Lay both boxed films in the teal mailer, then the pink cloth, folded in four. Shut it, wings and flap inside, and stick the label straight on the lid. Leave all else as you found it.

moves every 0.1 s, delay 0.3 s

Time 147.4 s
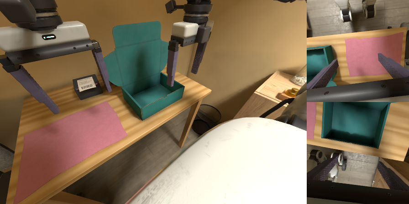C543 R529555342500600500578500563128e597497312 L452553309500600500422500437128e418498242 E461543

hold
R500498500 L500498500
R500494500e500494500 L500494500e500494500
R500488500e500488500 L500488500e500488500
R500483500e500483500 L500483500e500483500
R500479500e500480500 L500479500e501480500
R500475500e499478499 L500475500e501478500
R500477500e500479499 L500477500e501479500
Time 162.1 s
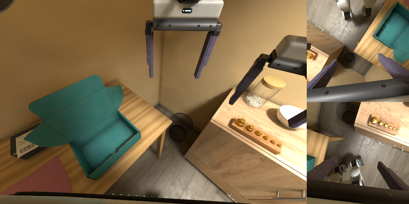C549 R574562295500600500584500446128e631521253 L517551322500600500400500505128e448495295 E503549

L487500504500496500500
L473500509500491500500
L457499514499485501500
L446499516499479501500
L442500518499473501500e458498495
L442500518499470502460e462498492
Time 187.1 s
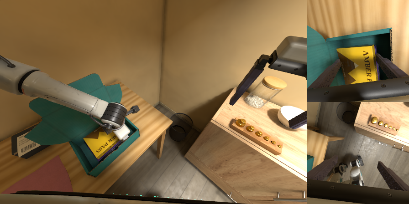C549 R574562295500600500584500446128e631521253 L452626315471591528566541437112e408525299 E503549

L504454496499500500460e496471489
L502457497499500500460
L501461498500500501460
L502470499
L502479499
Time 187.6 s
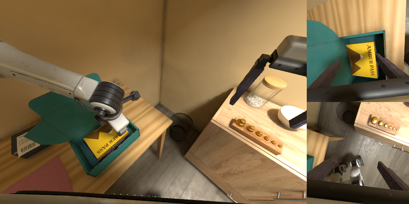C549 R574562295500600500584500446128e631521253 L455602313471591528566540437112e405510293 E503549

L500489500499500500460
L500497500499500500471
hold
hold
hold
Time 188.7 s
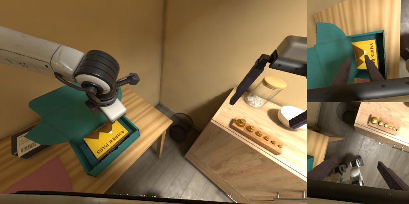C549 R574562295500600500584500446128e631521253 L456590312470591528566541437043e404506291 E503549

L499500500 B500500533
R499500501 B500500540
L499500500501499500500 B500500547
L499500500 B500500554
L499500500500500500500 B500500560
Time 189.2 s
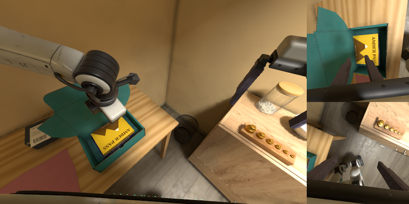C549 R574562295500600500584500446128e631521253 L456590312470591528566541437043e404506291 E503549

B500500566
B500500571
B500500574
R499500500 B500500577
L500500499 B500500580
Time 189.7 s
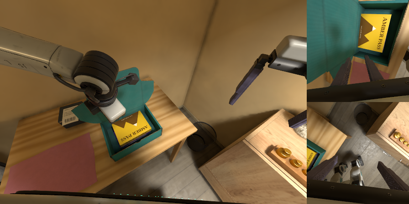C549 R574562295500600500584500446128e631521253 L455590312470591528566541437043e404506291 E503549

B500500581
B500500581
B500500581
B500500580
B500500578
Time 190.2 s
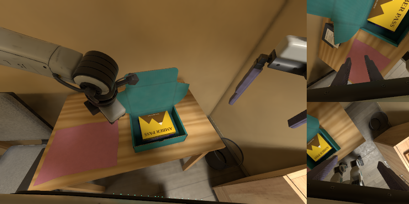C549 R574562295500600500584500446128e631521253 L456591312471591528566541437043e404506291 E503549

B500500574
B500500570
B500500566
B500500561
B500500555
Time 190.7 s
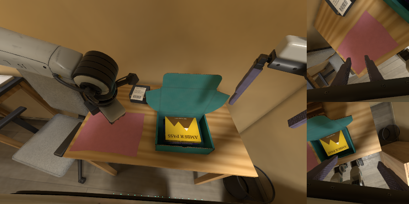C549 R574562295500600500584500446128e631521254 L456591312471591528566541437043e404506291 E503549

B500500548
R501500499 B500500541
B500500533
L501500501 B500500525
B500500517
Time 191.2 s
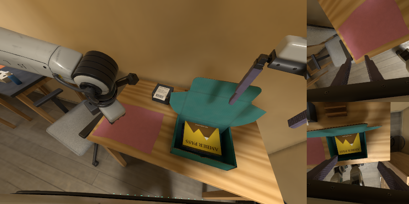C549 R574562295500600500584500446128e631521253 L456591312471591528566541437043e404506291 E503549

R501500500 L501500500 B500500508
hold
hold
hold
hold
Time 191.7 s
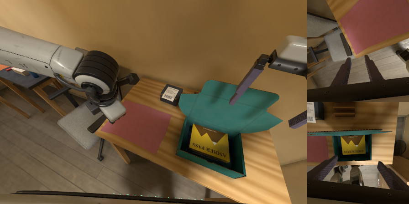C549 R574562295500600500584500446128e631521253 L456591312470591528566541437043e404506291 E503549

R490507504500503500500 L498504508498503500500
R479515508500507500500 L497509516496508500500
R467524512500513500500 L495515524493514500500
R459530515500519500500 L494518528490518500500
R455532515500523500500 L494518527489520500500
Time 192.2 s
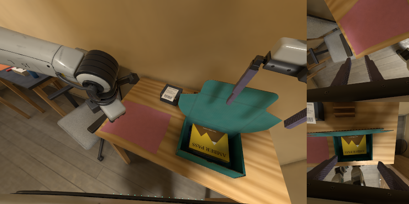C548 R570565296500600500581500442128e629521257 L455592315472592527563539433043e403508291 E503549

R453532515500526501460e471499537 L496516525490522499500
R453533514501528501460e469500535 L496515523491522498500
R454533514501530501460e466504534 L496515522491522498500
R455534515501531501500e464507532 L496515521492522498500
R456535516501530501460 L497516520492522497500
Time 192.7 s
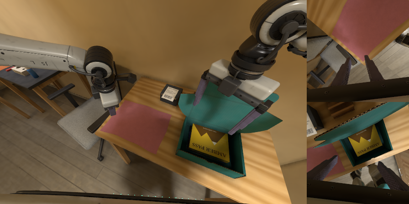C549 R546582304501600500548499412128e615521277 L453602329481597517532523408043e398515291 E503549

R457536517501530501460 L497518519492522497500
R460538519501529501470 L497519520493523497500
R464541521501527501500 L497521520494523496500
R468543521501525501500 L497523519494522495500
R474543519501521501500 L497526518495520495500
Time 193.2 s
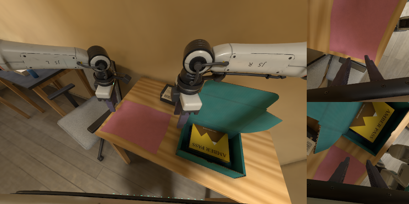C549 R522602313501600499494499400044e594527293 L451611341491599507492507401043e398523293 E503549

R481540516501516501500 L498527515496517496500
R488533511501510501500 L499523509498511498500
R495525506501505501500 L499517504500505499500e504507503
R498513503 L500510501
hold
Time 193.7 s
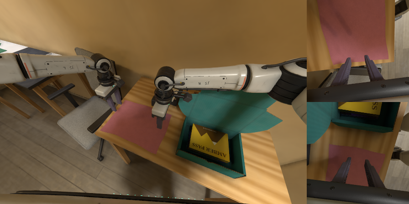C549 R510624321500600499460499408044e579539298 L449625349500600499460499408043e402533296 E503549

hold
hold
hold
hold
R500506500 L499505499
R499513500 L498512498
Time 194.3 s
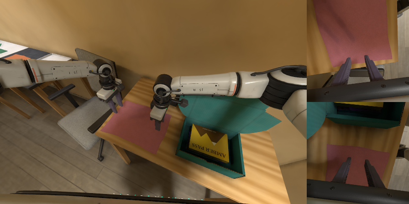C549 R509628322500600500459500409044e578542298 L449628349500600500459500409043e402535297 E503549

R499520501 L498520497
R498523502 L497524497
R498523501500499500500 L498524497
R499520500 L499519499
R500514500 L500514500
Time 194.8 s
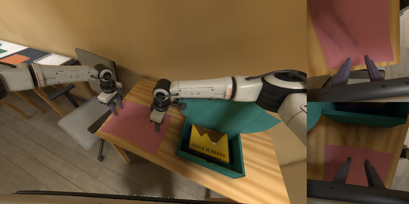C549 R509636323500600500459500409044e576546298 L448636348500600500459500409043e402539297 E503549

R501509500 L500509500
R500505500 L500505500
hold
hold
R500502500 L500503500
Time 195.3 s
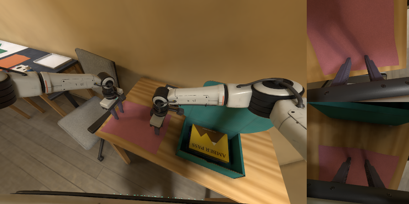C549 R508643323500600500460500409044e575550298 L448643348500600500459500409043e404542297 E503549

R500504500 L500504500
hold
L500505500
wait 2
R499504500500500500490 L500504500500500500490
R499503500500500500490 L501503499500500500490
R499503500500500500490 L500503500500500500490
R500503500500500500490 L499503500500500500490
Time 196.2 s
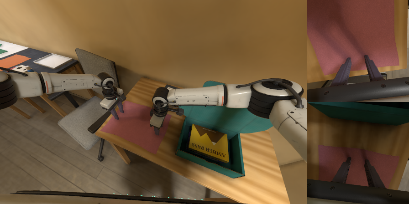C548 R508643323500600500460500409044e575550298 L448643348500600500459500409043e404542297 E503549

R500503500500500500490 L500503500500500500490
R500503501500500500490 L500503500499499500490
R501503500500500500490 L499503500499500500490
R501503500500500500490 L499503500500500500490
R501503500500500499493 L499503500500500500490
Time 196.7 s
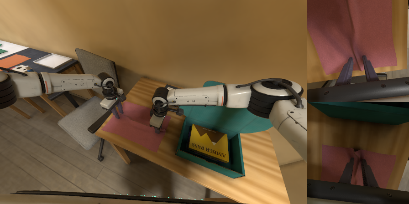C548 R508643323500600500460500409021e574550298 L448643348500600500460500408024e404542297 E503549

R501503500500500499494 L499503500500500500493
L499503500500500500494
hold
hold
hold
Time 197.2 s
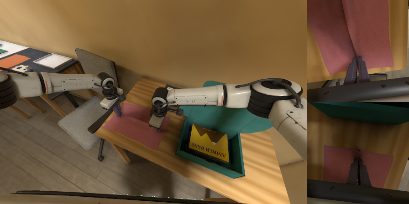C548 R508643323500600500460500408003e574550298 L448643348501600500460501409003e404542297 E503549

R503496502501500499500 L499496501501500500500
R505486505502500499500 L500487505502500499500
R506472510505500498500 L503472512505500498500
R510463515507501497500 L505463517507500497500
R512462521507501496500 L508461523508500497500
R513464526507500496500 L510464527507500497500
R514466528507500496500 L510465529507500497500e506484503
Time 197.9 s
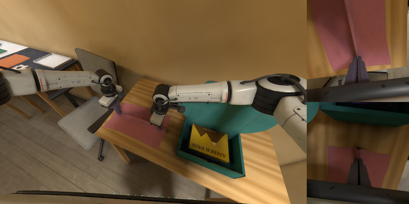C549 R510634326502600506460506409003e577543298 L449634351503600506459507409003e400537295 E503549

R515468526507500496500e504478499 L511468527508499497500
R516480513509500495500 L512480514510499497500
R516496498512500494500 L512495500512500496500
R512513481512500494500 L508513484512500495500
R507523471511501494500 L503523473511500495500
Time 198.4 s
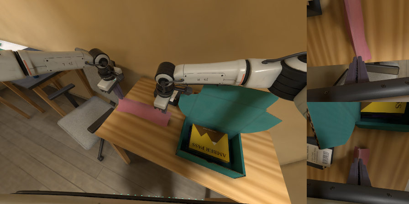C549 R517615339508598520460522411003e580532298 L455616365509597520461522411003e401530296 E503549

R502528466509501495500 L498528468510500496500
R498528465508500495500 L495528467509499497500
R496528465507500496500 L493528466508499497500
R495528465507500496500 L491527467508500497500
R493525468506501496500 L490525469507500497500
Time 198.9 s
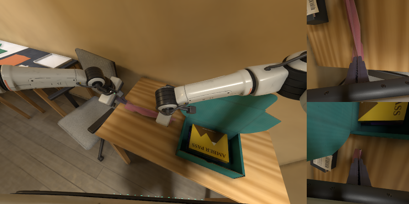C549 R521624327517590540463544418003e577536299 L459624353518590540463543418003e389535287 E503549

R492522471505501497500 L490522473505499498500
R493518477504500497500 L492517479504499498500
R495513483503500498526 L494512485503500499526
R498507490 L496507491502500500500
L497503497
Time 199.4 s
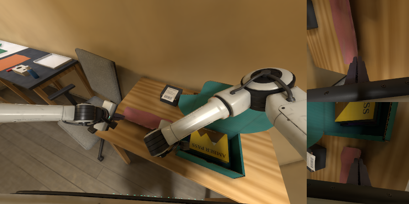C549 R517637311522583551466555424003e564548299 L455637337523583550466555424003e379545275 E503549

R501502498
hold
hold
hold
hold
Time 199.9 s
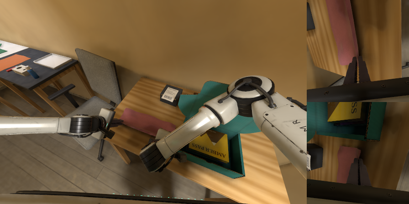C549 R516639308523582553467558425003e562550299 L454639334523582553467557425027e378547273 E503549

R499500499498500500500 L500501499498500500500
R496501493491500504500 L497502493491500504500
R494502487483500508500 L494502487483500508500
R493503484479500509500 L493503484479500510500
R493504483478500510500 L493504482477500510500
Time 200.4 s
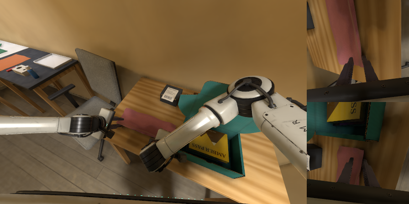C549 R516639307523584550466555424029e564549299 L454640333522584550467555423029e379545275 E503549

R492504482480500509500 L492503480479500509500
R491501481482500508500 L492500480482500508500
R491493482486500506500e512498498 L492493481486500506500
R493483486491499505500e507490500 L494483485490500504500e501487503
R494471496495494502500e504483502 L494472494e496483498
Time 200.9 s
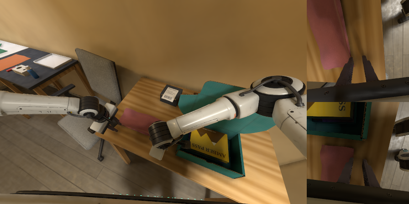C549 R511641298507599515460517410029e577549297 L449641324507599515460517410029e386538285 E503549

R493463507498488500500 L493464504498500501500e495482494
R490464515499480499500 L489461512
R488469520499472499500 L485459518499499500510
R487476523499469499500 L481460522
R487482524499469500540 L479462524499499501500
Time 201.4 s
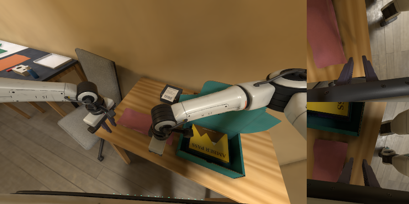C548 R507627296501600503472503404029e578540298 L445627321501600503460504409029e384529283 E503549

R486486524499469500540 L478463525498499501500
R486489524499468500540 L478464525498499501500
R486493525499468500540 L479467523499499501500
R485496526500468500521 L482471520499499501500e504487501
R485502527500468500500 L486477516
